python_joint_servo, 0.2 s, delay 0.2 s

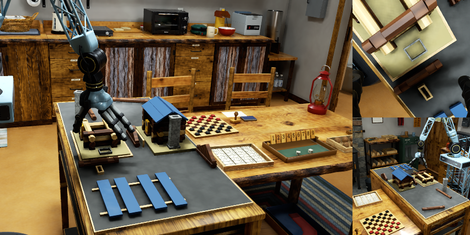R joints 35 20 10 138 7 21 5, 463 -166 991, 7 7 -99, 80 -60 1, 152, tips 0 -92 176, 30 124 157, 0 91 178, -30 121 160. Torso joints 579. Camera 226 -1469 1564, 37 86 -36, 93 -37 7
arm.servo_j([0.606, 0.346, 0.170, 2.402, 0.114, 0.367, 0.093])
arm.gripper.move(0.152)
arm.move_thumb(0.000, -0.092, 0.176)
arm.move_index(0.030, 0.124, 0.157)
arm.move_middle(0.000, 0.091, 0.178)
arm.move_ring(-0.030, 0.121, 0.160)
torso.move(0.579)

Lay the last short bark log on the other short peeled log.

arm.servo_j([0.709, 0.389, 0.232, 2.374, 0.081, 0.391, -0.116])
arm.move_index(0.030, 0.124, 0.158)
arm.move_middle(0.000, 0.090, 0.178)
arm.move_ring(-0.030, 0.126, 0.156)
